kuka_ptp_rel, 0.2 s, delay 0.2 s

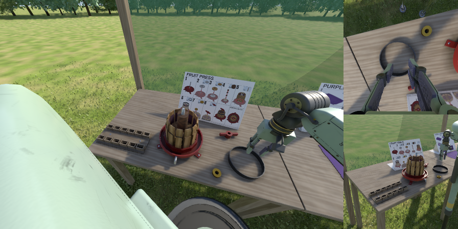R joints 71 100 -78 118 -75 96 -143, 633 -76 909, -1 0 -100, -20 98 0, 37. Torso joints 618. Base. Camera 220 51 1352, 56 45 -69, 62 -78 0

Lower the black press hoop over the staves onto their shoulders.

PTP_REL {A1 1.78, A2 -2.44, A3 -3.70, A4 -2.26, A5 -3.94, A6 -1.85, A7 -2.96}
